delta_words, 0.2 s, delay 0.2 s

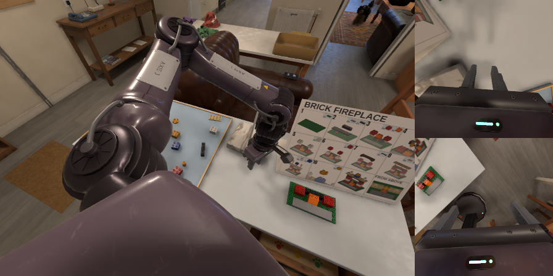R 514 282 -77, 3 100 1, 51 -1 -86, 110. L 177 566 337, 0 100 0, -83 0 -56, 30. Base. Head 54 50. Camera 634, 0 77 63, 100 0 0

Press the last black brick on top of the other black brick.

R left 1 up 1 away 1 L left 90 up 1 away 47 cw 16 B500500500 E500500
